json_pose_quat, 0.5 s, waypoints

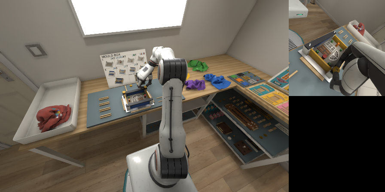R 618 -90 83, 0 0 -100, -23 97 0, 7, tips 24 45 154, 25 86 156, 9 62 102, -14 57 91, -30 56 82. Base. Camera 17 129 669, 64 -23 -74, -34 -94 0
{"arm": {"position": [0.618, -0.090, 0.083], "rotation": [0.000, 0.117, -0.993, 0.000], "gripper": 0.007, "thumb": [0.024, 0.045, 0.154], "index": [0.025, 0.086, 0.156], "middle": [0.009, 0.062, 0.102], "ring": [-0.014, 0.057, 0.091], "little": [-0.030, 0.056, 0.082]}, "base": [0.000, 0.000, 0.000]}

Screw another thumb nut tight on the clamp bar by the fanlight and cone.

{"arm": {"position": [0.618, -0.093, 0.083], "rotation": [0.002, -0.326, -0.945, 0.002], "gripper": 0.000, "thumb": [0.025, 0.053, 0.152], "index": [0.026, 0.080, 0.154], "middle": [0.009, 0.062, 0.093], "ring": [-0.014, 0.058, 0.083], "little": [-0.030, 0.058, 0.075]}}
